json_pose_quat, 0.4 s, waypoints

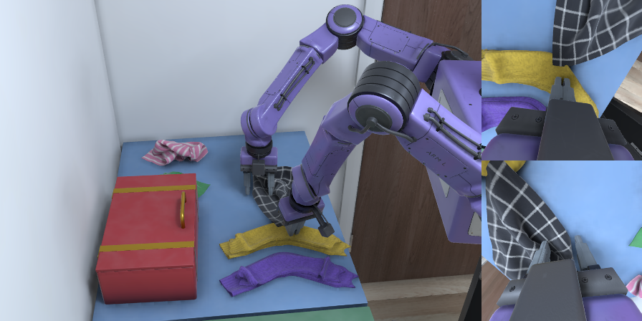R 527 -164 22, 0 0 -100, 100 4 0, 51. L 431 -7 28, 16 -30 -94, -89 -46 0, 4. Base. Camera 435 950 890, 10 -82 -57, -99 -11 -2
{"right": {"position": [0.527, -0.164, 0.022], "rotation": [0.001, 0.691, 0.722, -0.003], "gripper": 0.051}, "left": {"position": [0.431, -0.007, 0.028], "rotation": [0.090, 0.843, -0.510, 0.148], "gripper": 0.004}, "base": [0.000, 0.000, 0.000]}

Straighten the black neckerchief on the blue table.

{"left": {"position": [0.433, -0.009, 0.020], "gripper": 0.007}}
